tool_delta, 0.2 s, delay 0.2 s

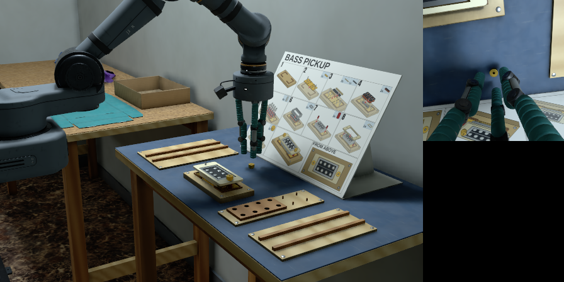R 100 443 1296, 0 100 0, -90 0 44, 28. Base. Camera 493, 0 31 95, 100 1 0

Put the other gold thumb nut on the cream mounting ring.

R501500505500500501500 B500500500
